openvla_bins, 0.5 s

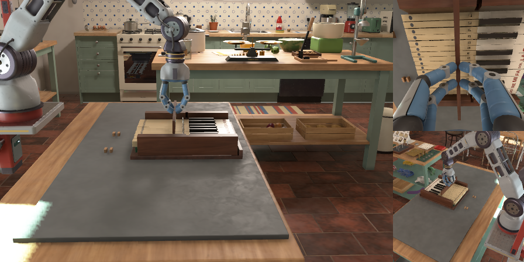R -71 -76 1306, -2 95 31, 100 1 4, 2, tips 18 -10 146, 18 9 146, -18 9 146, -18 -10 146. Base. Camera 1286, 1 -95 -31

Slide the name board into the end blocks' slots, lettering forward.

137 128 129 130 127 128 0 128 128 128 128 128 128 128 128 128 128 128 128 128 128 128
